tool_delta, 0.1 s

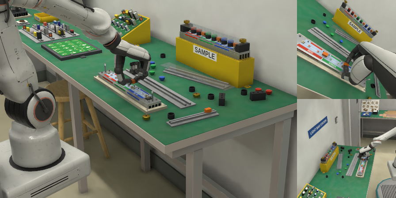R -71 640 1630, 3 100 2, 85 -4 52, 1, tips 25 50 154, 26 80 156, 9 64 89, -14 60 80, -31 59 73. Base. Camera 688, -1 39 92, 100 3 0

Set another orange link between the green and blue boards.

R498500501500500500499t501505498i501496498m500500500r500500500l501500501 B500500500
